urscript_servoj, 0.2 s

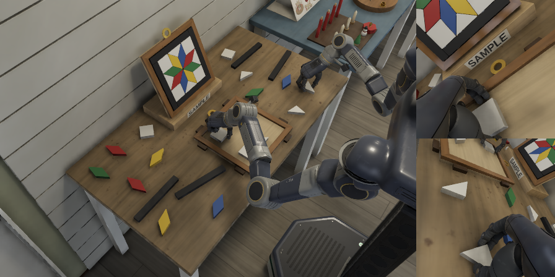R joints 62 33 -37 70 56 -90 -78, 464 -378 17, -1 0 -100, 60 80 -1, 27, tips 15 24 124, 24 64 126, 6 67 125, -10 40 60, -21 39 55. L joints 14 45 -62 67 14 -65 44, 610 61 28, -2 0 -100, -100 1 2, 64, tips 15 -7 125, 24 -86 125, 6 -86 125, -10 -42 64, -21 -39 59. Torso joints 629. Base. Camera 63 823 1243, 37 -47 -80, -78 -62 0
servoj([1.0826, 0.5789, -0.6514, 1.2277, 0.9701, -1.5710, -1.3543]) # right
rq_move(184) # right
set_thumb([0.015, 0.024, 0.124]) # right
set_index([0.024, 0.064, 0.126]) # right
set_middle([0.006, 0.067, 0.125]) # right
set_ring([-0.010, 0.040, 0.060]) # right
set_little([-0.021, 0.039, 0.055]) # right
servoj([0.2508, 0.7917, -1.0749, 1.1713, 0.2507, -1.1339, 0.7731]) # left
rq_move(86) # left
set_thumb([0.015, -0.007, 0.125]) # left
set_index([0.024, -0.086, 0.125]) # left
set_middle([0.006, -0.086, 0.125]) # left
set_ring([-0.010, -0.042, 0.064]) # left
set_little([-0.021, -0.039, 0.059]) # left
set_torso([0.629])
set_base([0.000, 0.000, 0.0000])

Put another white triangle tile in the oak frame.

rq_move(223) # right
set_thumb([0.016, 0.032, 0.122]) # right
set_index([0.024, 0.060, 0.124]) # right
set_middle([0.006, 0.064, 0.124]) # right
set_ring([-0.010, 0.041, 0.059]) # right
set_little([-0.021, 0.040, 0.054]) # right
servoj([0.2588, 0.7986, -1.0699, 1.1947, 0.2603, -1.1562, 0.7604]) # left
rq_move(87) # left
set_thumb([0.016, -0.007, 0.125]) # left
set_middle([0.006, -0.085, 0.125]) # left
set_ring([-0.010, -0.042, 0.065]) # left
set_base([0.000, 0.000, -0.0001])
